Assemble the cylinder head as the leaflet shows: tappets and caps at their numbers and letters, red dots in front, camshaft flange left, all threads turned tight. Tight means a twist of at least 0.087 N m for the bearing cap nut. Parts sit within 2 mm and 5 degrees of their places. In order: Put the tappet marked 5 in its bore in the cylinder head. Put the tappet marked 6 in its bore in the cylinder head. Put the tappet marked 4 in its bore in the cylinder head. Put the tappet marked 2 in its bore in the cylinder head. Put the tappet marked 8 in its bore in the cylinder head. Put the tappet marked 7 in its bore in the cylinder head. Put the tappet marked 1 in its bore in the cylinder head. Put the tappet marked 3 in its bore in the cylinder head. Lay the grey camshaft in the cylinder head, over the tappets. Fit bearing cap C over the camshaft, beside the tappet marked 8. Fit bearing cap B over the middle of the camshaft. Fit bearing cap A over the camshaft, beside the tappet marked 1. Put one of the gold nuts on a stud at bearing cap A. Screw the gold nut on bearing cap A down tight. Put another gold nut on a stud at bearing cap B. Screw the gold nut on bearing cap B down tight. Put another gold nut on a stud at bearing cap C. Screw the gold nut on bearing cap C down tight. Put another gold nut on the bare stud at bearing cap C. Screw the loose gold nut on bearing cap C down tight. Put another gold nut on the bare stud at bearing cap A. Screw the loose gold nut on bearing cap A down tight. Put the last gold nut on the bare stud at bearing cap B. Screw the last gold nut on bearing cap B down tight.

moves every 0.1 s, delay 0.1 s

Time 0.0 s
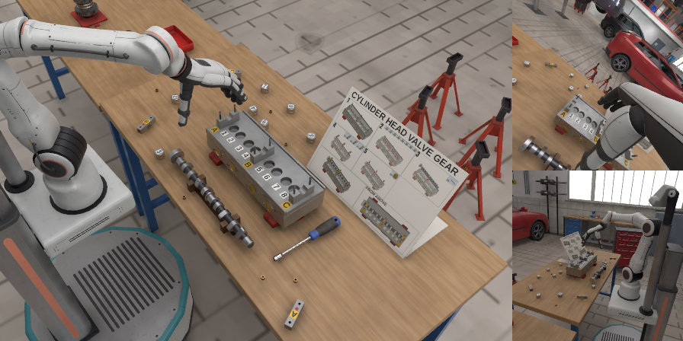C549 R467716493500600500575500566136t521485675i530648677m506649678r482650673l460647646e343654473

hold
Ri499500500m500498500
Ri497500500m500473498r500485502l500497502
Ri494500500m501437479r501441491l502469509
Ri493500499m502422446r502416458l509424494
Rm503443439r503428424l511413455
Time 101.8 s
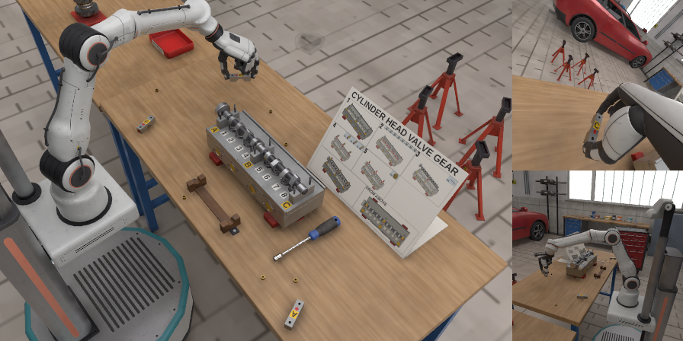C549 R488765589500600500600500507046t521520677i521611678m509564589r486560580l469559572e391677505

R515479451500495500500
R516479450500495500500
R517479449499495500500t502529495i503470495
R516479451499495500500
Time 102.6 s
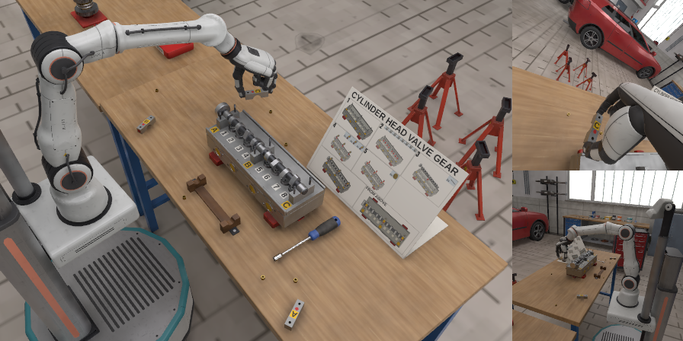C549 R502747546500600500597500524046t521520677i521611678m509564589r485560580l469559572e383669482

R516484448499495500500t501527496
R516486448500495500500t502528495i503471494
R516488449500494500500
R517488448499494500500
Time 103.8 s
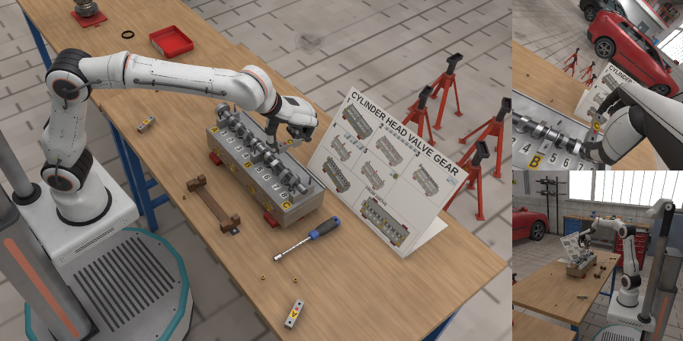C549 R525736477500600500586500551046t521520677i522610678m509564589r485560580l469559572e395671469

R515501450500495500500
R514503455500495500500t502531495i502470494
R510509468499496500500
R505513482
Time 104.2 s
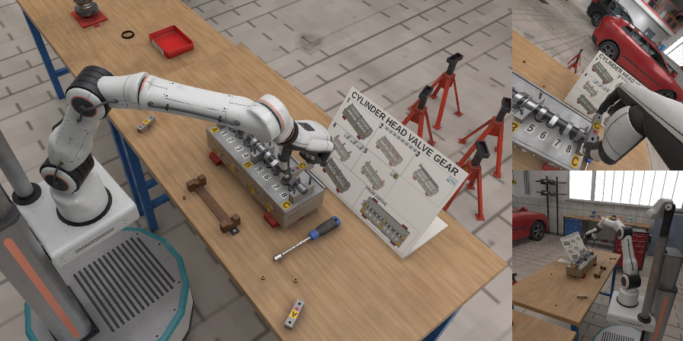C549 R532738456500600500582500558046t521520677i521610678m509564589r485561579l469559572e407677461

R501508494
Rt502530495i504471495
hold
Rt502529495i504472495
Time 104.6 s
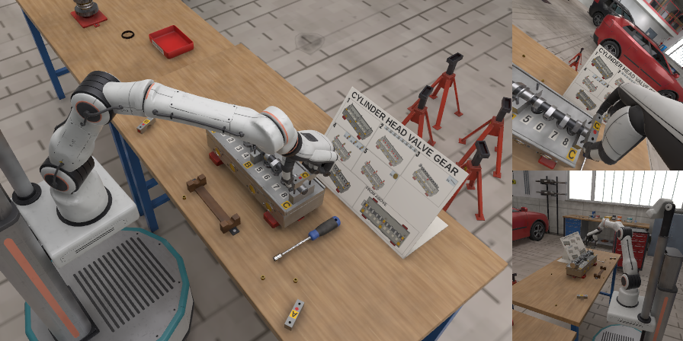C549 R533741453500600500581500558046t521520677i521610678m509564589r485561580l469559572e410679459

R499499500
R499499500500499499500
R499500501
R499504501t502530495i503470494
R499507502
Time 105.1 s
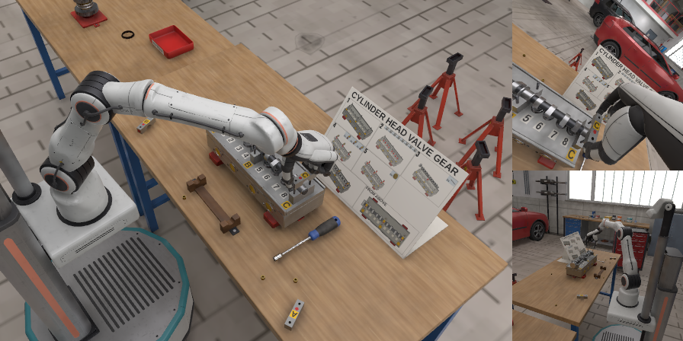C549 R533741453501600499581500559046t521520677i521611678m509564589r485561580l469559572e409679459

R498509501
R498511501
R499513500
R499512500
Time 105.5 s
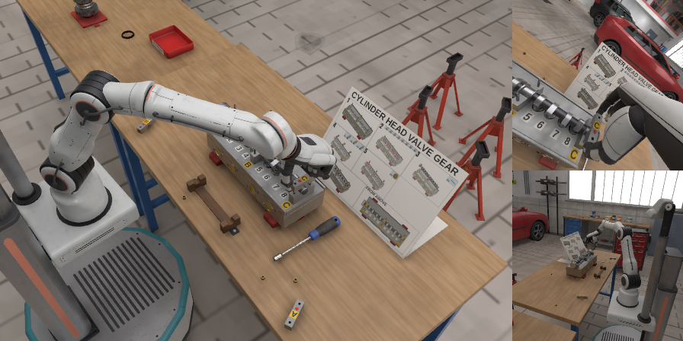C549 R533746453501600499581500559046t521520677i521611678m509564589r485561580l469559572e409679459

R499510500
R499506500
hold
hold
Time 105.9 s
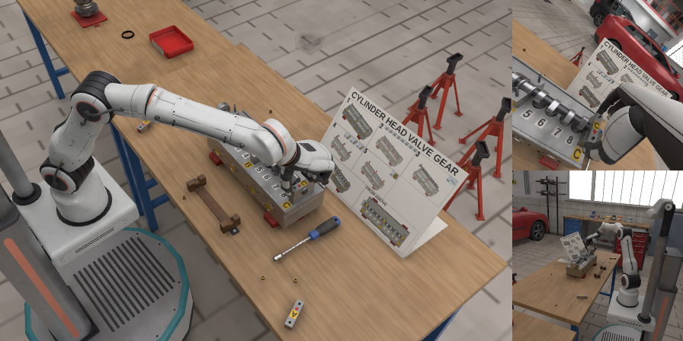C549 R533750453501600500581500559046t522520677i521610678m509564589r485561580l469559572e410679459

hold
Rt501515498i502485498
Rt500499500i500499500
Ri500501500
Rt500499500i500501500
Rt500499500i500502500
Rt500498500i500502500
R499495501t500494500i500506500m500499504r500499502l500499502
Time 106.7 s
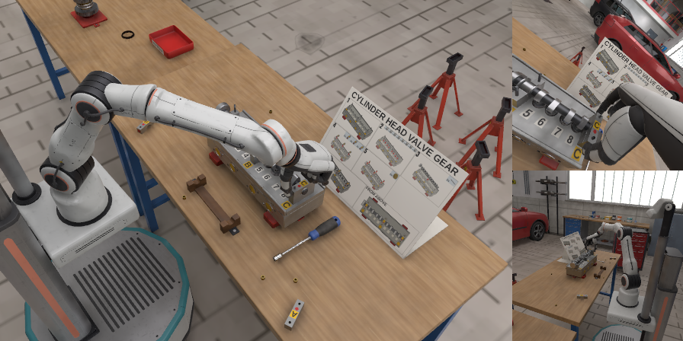C549 R533751453501600499581500559050t522517677i521614678m509564589r485561580l469559572e410679459

R499488501t500490500i500511500m500499508r501496505l501496504
R499480501i500510500m500499508r500498508l500498506
R498472500m500500509r500499505l502497506
R499470500t500499500m500499508r500500503l501499508
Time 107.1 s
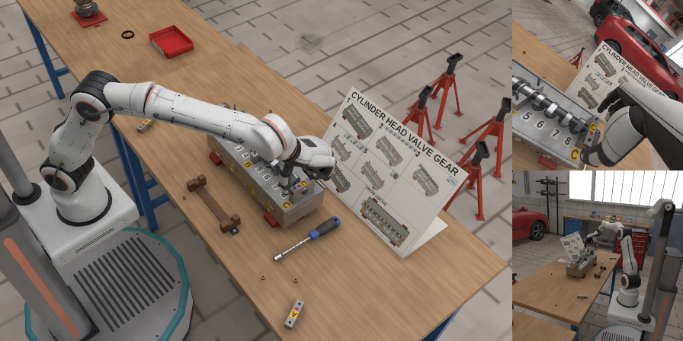C549 R533745453501600499581500559064t522508677i521624678m509563596r486558586l469556577e409679459

R499476500m500499507r500500503
R499486501l500501504
R499494501501500500500m500500502r500500503l500500502
Rm500500501r500500503
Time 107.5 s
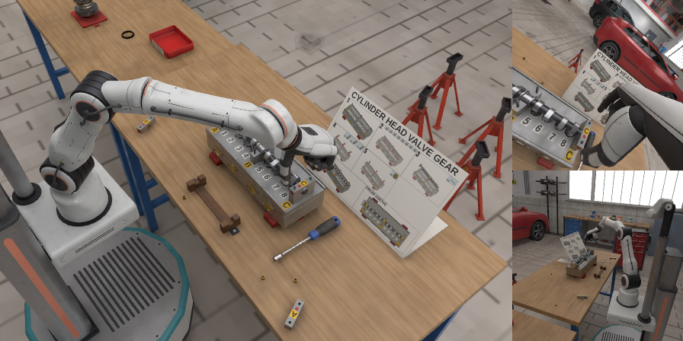C549 R533736453501600499581499559065t522508677i521625678m509562604r486558589l469556584e409679459

Rr500500503
Rr500500503l501500500
hold
hold
R498499502
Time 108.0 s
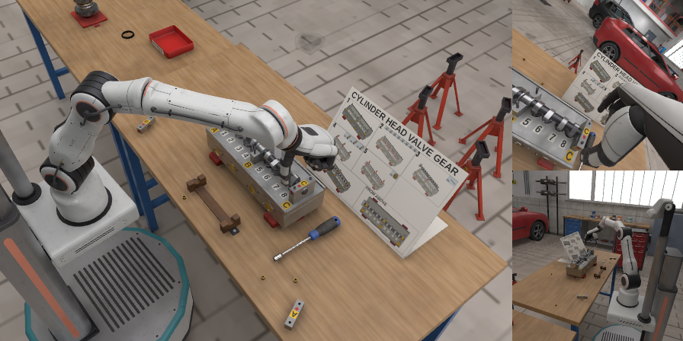C549 R533736453501600500581499559064t522508677i521625678m509562605r486557593l470555585e410679459

hold
R498499501
hold
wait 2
B498495500
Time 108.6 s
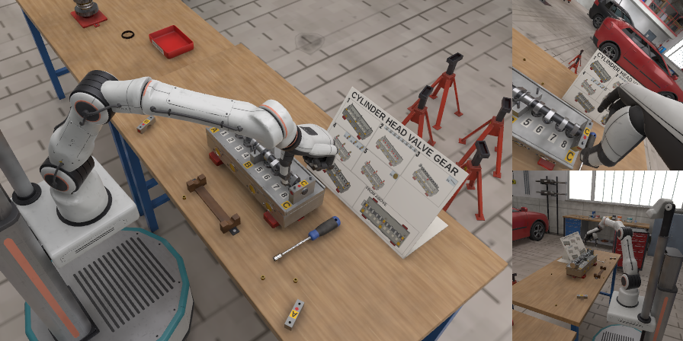C549 R532736454501600500581499559064t522508677i521625678m509562605r486557594l470555585e409679459

B495484500
B492472500
B488461500
B485453500
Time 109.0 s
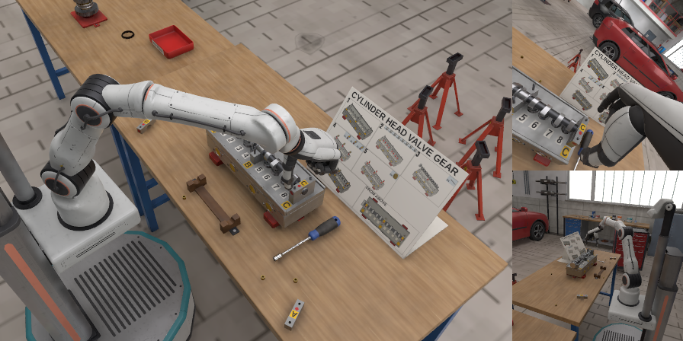C549 R535736448501600500581499559064t522508677i521625678m509562605r486557594l470555585e412679453

B483447500
B482443500
B482441500
B482440500
